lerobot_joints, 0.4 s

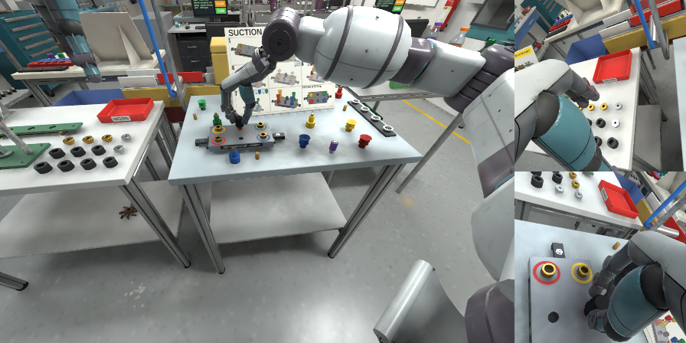R joints 124 76 -80 116 83 -62 17, 705 -347 72, 0 0 -100, 91 41 0, 16, tips 22 39 153, 34 75 154, 9 76 154. L joints 138 24 -74 99 68 -98 70, 768 -45 265, 0 0 -100, -100 0 0, 119, tips 22 14 152, 30 -130 154, 6 -130 154. Torso joints 283. Base. Camera 241 -51 375, 55 -44 -71, -62 -78 0
{"right_j1.pos": 124.1, "right_j2.pos": 75.9, "right_j3.pos": -79.8, "right_j4.pos": 115.6, "right_j5.pos": 82.6, "right_j6.pos": -62.1, "right_j7.pos": 17.5, "right_grip.pos": 14, "right_thumb_x.pos": 21.8, "right_thumb_y.pos": 38.7, "right_thumb_z.pos": 152.8, "right_index_x.pos": 34.4, "right_index_y.pos": 75.4, "right_index_z.pos": 154.5, "right_middle_x.pos": 8.9, "right_middle_y.pos": 75.7, "right_middle_z.pos": 154.1, "left_j1.pos": 138.3, "left_j2.pos": 24.2, "left_j3.pos": -73.9, "left_j4.pos": 98.7, "left_j5.pos": 68.5, "left_j6.pos": -98.3, "left_j7.pos": 69.7, "left_grip.pos": 100, "left_thumb_x.pos": 21.5, "left_thumb_y.pos": 13.5, "left_thumb_z.pos": 151.9, "left_index_x.pos": 29.9, "left_index_y.pos": -129.7, "left_index_z.pos": 153.6, "left_middle_x.pos": 5.8, "left_middle_y.pos": -130.2, "left_middle_z.pos": 154.5, "t1.pos": 283.4, "forward.pos": 0.0, "left.pos": 0.0, "turn_left.pos": 0.0}

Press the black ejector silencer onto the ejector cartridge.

{"right_j1.pos": 122.8, "right_j2.pos": 76.0, "right_j3.pos": -80.1, "right_j4.pos": 115.9, "right_j5.pos": 81.5, "right_j6.pos": -60.7, "right_j7.pos": 17.8, "right_grip.pos": 2, "right_thumb_x.pos": 23.9, "right_thumb_y.pos": 62.6, "right_thumb_z.pos": 144.4, "right_index_x.pos": 32.0, "right_index_y.pos": 63.1, "right_index_z.pos": 150.4, "right_middle_x.pos": 8.6, "right_middle_y.pos": 64.1, "right_middle_z.pos": 149.2, "left_j1.pos": 138.3, "left_j2.pos": 24.2, "left_j3.pos": -73.9, "left_j4.pos": 98.7, "left_j5.pos": 68.5, "left_j6.pos": -98.3, "left_j7.pos": 69.7, "left_grip.pos": 100, "left_thumb_x.pos": 21.5, "left_thumb_y.pos": 13.6, "left_thumb_z.pos": 151.9, "left_index_x.pos": 29.9, "left_index_y.pos": -129.7, "left_index_z.pos": 153.6, "left_middle_x.pos": 5.8, "left_middle_y.pos": -130.2, "left_middle_z.pos": 154.5, "t1.pos": 283.4, "forward.pos": 0.0, "left.pos": 0.0, "turn_left.pos": 0.0}
